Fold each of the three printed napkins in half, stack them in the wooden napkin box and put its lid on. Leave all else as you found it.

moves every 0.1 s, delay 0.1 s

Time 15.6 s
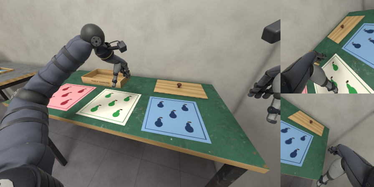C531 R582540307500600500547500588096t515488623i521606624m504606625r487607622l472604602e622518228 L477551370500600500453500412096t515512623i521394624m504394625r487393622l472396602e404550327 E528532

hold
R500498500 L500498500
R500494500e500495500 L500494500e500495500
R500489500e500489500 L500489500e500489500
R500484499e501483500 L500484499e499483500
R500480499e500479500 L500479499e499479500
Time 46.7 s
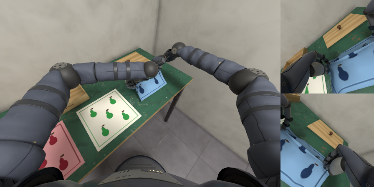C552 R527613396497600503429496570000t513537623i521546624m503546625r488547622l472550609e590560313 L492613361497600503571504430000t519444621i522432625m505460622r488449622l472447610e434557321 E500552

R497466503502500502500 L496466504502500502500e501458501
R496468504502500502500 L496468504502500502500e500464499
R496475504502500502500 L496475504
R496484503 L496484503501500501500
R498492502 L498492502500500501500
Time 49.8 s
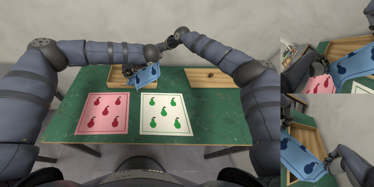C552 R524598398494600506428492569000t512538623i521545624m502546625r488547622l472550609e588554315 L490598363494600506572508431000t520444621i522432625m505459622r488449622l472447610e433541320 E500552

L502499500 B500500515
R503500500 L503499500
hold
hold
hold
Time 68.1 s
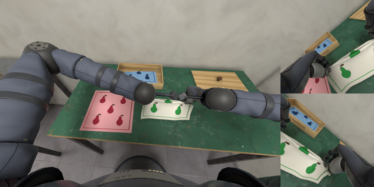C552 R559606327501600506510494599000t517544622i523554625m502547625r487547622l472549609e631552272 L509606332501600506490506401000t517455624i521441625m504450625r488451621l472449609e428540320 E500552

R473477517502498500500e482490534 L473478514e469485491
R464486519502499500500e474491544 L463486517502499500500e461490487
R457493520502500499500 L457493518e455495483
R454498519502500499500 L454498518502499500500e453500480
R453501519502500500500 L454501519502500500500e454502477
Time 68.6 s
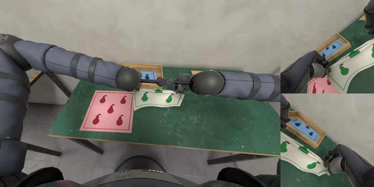C552 R542597336501600510508490599000t517544622i523554625m502547625r487547622l472549609e617548295 L492597340501599510492510401000t517455624i521441625m504450625r488451621l472449609e407536312 E500552

R456502519502500500500 L456503520502500500500e458504476
R462504522502500500500 L462504522e464507478
R469505524502500500500 L468505524501500500500e474506482
R478506522 L477505522501500500500e484505488
R486505517 L486504517502500500500e491503493
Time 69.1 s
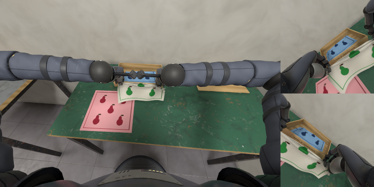C552 R521599348502599513508487599000t517544622i523554625m502546625r487547622l473549609e599549310 L472599352501599513492513401000t517455624i521441625m504450625r488451621l472449609e391538302 E500552

R494503509501500501500 L493503509
hold
hold
R500499499
hold
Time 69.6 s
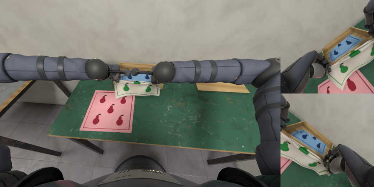C552 R518600351501599513508487599000t517544622i523554625m502546625r487547622l473549609e597550311 L469600355501599514492514401000t517455624i521441625m504450625r488451621l472449609e390539301 E500552

hold
hold
hold
hold
hold
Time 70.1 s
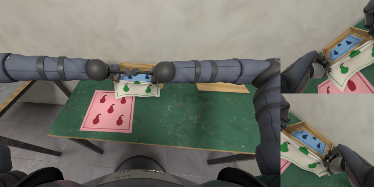C552 R518600351501599513508487599000t517544622i523554625m502546625r487547622l473549609e597550311 L469600355501599514492514401000t517455624i521441625m504450625r488451621l472449609e390539301 E500552

hold
hold
R500500500
hold
R499501502 L500501502
R500504508 L500504508
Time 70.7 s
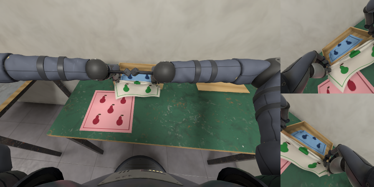C552 R518600352501599513508487599000t517544622i523554625m502546625r487547622l473549609e597550311 L469600356501599514492514401000t517455624i521441625m504450625r488451621l472449609e390539301 E500552

R500509515 L501509517500501500500
R501513525501501500500 L502513527
R502516533 L502516535500501500500
R503516538501501500500e493506504 L502516539501501500500e514508512
R504514540e492504504 L503515540e515507512
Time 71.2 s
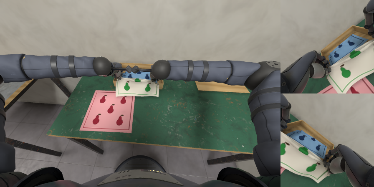C552 R519607366501599514509486599000t517544622i523554625m502546625r487547622l473549609e594554312 L470607370501599514491514401000t517455624i521441625m504450625r488451621l472449609e395543306 E500552

R504513539502500500500e491505504 L504513539502500499500e517508512
R504513538502500500500 L504512538502500499500e518508512
R504512537502500500500 L503512537502500500500
R503511536502500500500 L503512536502500500500
R503512534 L503513533
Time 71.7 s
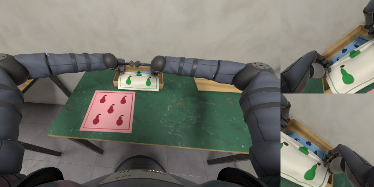C552 R521614386502599516509484598000t517544622i523554625m502546625r487547622l473549609e588557314 L472614390502599516490516402000t517455624i521441625m504450625r488451621l472449609e405548312 E500552

R502512531 L503512531
R502512528 L502512528e520510509
R503513526e486506504 L502513525e521508508
R502513523e485504504 L502513523
R502512520 L502513520
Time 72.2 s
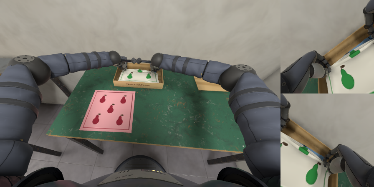C552 R522620400502599516509484598000t517544622i523554625m502546625r487547622l473549609e582561316 L473620404502599516490516402000t517455624i521441625m504450625r488451621l472449609e414552316 E500552

R501515516501500500500 L502515517
R501514515 L502513515
R501514512 L501514512501500500500
R501512509 L500513509
R501510505 L500511505
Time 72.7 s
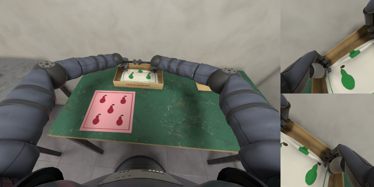C552 R523628408502599517509483598000t517544622i523554625m502546625r487547622l473549609e574565318 L474628412502599517490517402000t517455624i521441625m504450625r488451621l472449609e425559319 E500552

R500507502 L500507502
Rt502522489
R500501500
hold
hold
hold
